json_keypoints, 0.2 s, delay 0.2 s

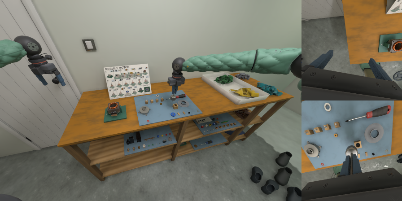R 799 -124 1028, 0 0 -100, 31 -95 0, 8. L 656 650 1150, 0 0 -100, 0 -100 0, 110. Camera 148 8 1461, 78 6 -63, 7 -100 0
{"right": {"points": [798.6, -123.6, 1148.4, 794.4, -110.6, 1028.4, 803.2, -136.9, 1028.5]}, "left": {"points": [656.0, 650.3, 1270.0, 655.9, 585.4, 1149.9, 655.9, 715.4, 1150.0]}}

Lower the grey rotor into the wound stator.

{"right": {"points": [776.5, -12.2, 1182.0, 773.7, -2.7, 1062.0, 780.0, -21.7, 1062.0]}, "left": {"points": [657.8, 651.5, 1267.8, 657.5, 586.6, 1147.8, 657.6, 716.6, 1147.9]}}
